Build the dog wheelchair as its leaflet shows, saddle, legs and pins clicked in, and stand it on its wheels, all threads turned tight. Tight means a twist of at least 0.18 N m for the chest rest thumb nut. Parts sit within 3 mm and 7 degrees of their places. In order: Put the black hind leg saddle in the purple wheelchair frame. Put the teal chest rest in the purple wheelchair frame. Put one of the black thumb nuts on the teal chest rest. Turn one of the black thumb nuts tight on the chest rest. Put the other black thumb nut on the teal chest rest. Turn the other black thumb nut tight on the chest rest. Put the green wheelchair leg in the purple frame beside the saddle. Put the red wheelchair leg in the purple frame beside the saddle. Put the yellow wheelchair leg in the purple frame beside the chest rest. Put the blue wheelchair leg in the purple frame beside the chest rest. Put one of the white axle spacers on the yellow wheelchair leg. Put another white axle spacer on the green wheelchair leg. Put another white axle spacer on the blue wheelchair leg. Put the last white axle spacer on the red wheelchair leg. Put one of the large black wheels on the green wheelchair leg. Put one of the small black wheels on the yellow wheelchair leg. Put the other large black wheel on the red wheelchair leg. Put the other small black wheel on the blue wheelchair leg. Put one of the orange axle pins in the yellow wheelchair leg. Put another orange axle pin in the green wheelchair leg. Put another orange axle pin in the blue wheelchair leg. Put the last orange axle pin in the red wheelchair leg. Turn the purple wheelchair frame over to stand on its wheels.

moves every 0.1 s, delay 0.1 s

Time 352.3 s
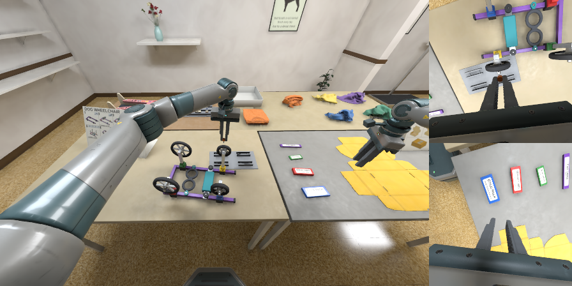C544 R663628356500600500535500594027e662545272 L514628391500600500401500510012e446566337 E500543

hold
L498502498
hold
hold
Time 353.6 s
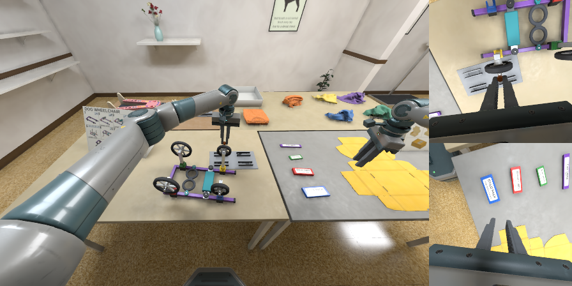C544 R663628356500600500535500594027e662545272 L514632391500600501401500510012e446567337 E500543

L498504496
L499507497
L499508498
hold
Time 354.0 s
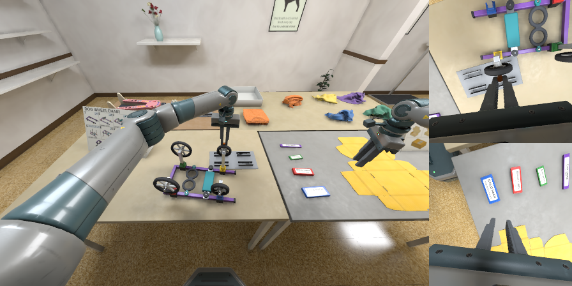C544 R663628356500600500535500594027e663545272 L513633390500600500401500510012e446568337 E500543

L499504499
hold
hold
L499500499
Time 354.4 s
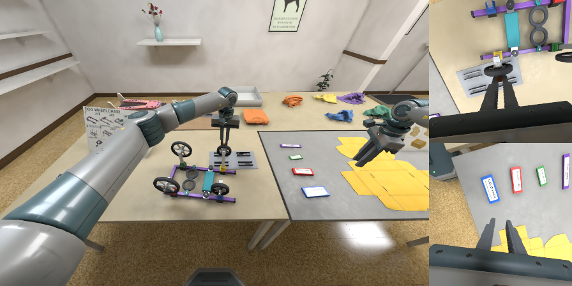C544 R663628357500600500535500594027e663545272 L513634390500600500401500510012e446569338 E500543

L499497499
L500494501
L500491502
hold
hold
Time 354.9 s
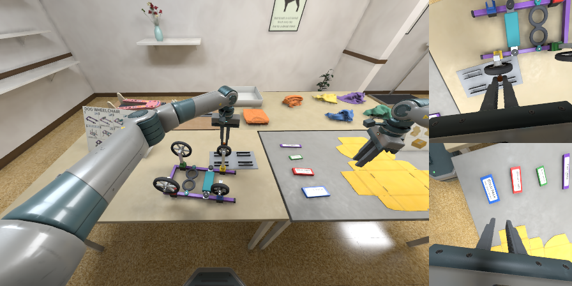C544 R663628356500600500535500594027e662545272 L513633390500600500401500510012e446568337 E500543

hold
hold
hold
L498500497497500500500
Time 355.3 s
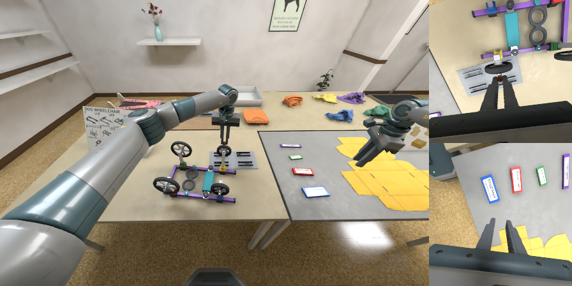C544 R663628356500600500535500594027e662545272 L513632391500600500401500510012e446567337 E500543

L499501495495500501500
L499502495495501501500
L499504497
L499506498499500500500
